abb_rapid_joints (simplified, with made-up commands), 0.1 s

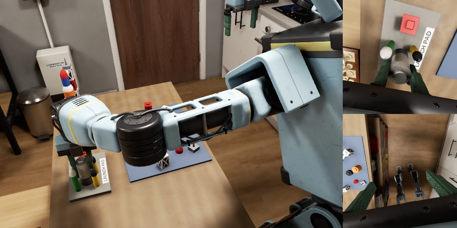R joints 121 8 -67 87 100 -114 83, 432 2 344, 0 0 -100, 0 -100 0, 110. L joints -22 92 30 77 93 -79 -28, 367 681 82, -1 2 -100, -28 -96 -1, 39. Torso joints 459. Base. Camera -395 772 768, 71 -39 -58, -52 -85 -6
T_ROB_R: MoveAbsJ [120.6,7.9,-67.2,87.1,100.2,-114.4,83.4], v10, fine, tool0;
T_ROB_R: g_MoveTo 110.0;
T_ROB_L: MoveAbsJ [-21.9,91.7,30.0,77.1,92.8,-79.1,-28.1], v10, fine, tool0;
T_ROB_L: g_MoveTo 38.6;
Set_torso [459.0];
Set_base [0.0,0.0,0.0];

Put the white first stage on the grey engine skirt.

T_ROB_R: MoveAbsJ [120.6,7.9,-67.2,87.0,100.2,-114.4,83.4], v10, fine, tool0;
T_ROB_L: MoveAbsJ [-22.4,92.0,29.5,76.9,93.3,-78.1,-28.2], v30, fine, tool0;
T_ROB_L: g_MoveTo 0.2;
Set_base [0.0,0.1,0.0];
